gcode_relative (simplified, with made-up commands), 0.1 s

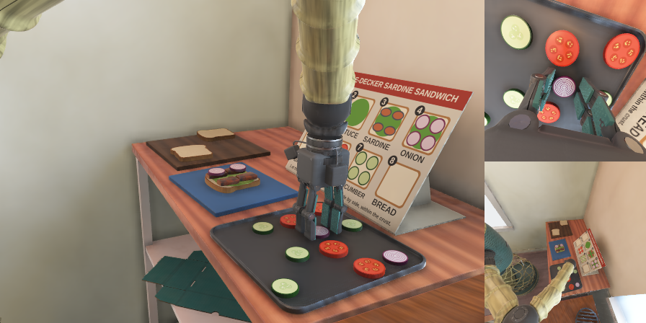R 644 -446 26, 0 1 -100, 96 -27 0, 47. Base. Camera 40 -897 394, 64 70 -32, 74 -67 0

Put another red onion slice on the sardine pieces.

G91 G1 X0.1 Y-0.1 Z-0.6
